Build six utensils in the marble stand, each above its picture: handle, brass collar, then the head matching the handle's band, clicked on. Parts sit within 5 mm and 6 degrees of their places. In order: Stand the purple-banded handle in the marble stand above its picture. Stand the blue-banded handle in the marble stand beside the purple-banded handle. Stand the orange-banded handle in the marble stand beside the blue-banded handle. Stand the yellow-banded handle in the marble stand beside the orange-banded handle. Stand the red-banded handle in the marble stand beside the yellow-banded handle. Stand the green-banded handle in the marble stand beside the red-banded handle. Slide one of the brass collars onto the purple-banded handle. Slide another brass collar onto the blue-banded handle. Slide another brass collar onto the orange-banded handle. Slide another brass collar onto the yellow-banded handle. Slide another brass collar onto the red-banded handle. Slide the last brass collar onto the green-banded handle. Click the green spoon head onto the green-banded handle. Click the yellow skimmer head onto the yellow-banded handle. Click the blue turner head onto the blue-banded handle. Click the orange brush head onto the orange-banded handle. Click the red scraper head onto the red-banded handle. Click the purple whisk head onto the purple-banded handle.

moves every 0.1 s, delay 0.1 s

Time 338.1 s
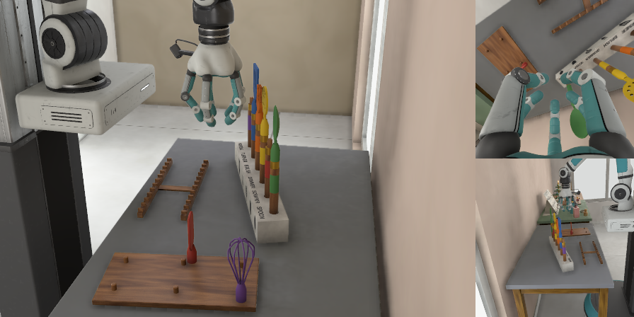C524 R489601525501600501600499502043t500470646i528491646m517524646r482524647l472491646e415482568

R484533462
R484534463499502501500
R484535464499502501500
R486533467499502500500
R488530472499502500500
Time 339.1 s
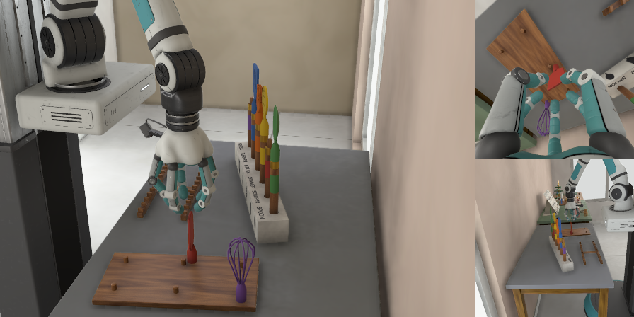C524 R476630494500600500600500496043t500470646i528491646m517524646r482524647l472491646e433490543

R499499501
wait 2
R499500501
hold
R500499501
R500499501
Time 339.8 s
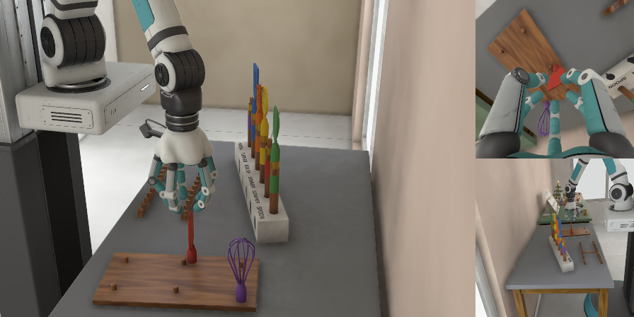C524 R476630494500600500600500496043t500470646i528491646m517524646r482524647l472491646e433490544

hold
hold
R499509500
R499520500
R499525501
R499526501
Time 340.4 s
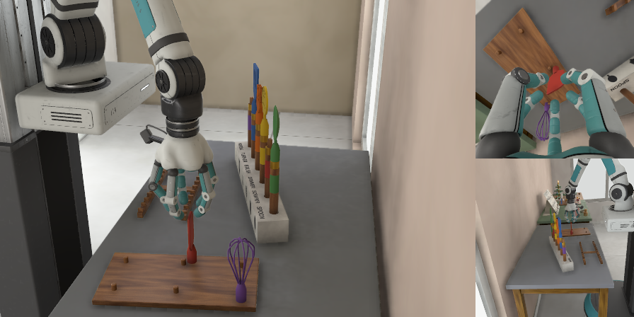C524 R476635494500600500600500496043t500470646i528491646m517524646r482524647l472491646e435492541

R500526500
R501525500
R501521500
R501516500
R501509500
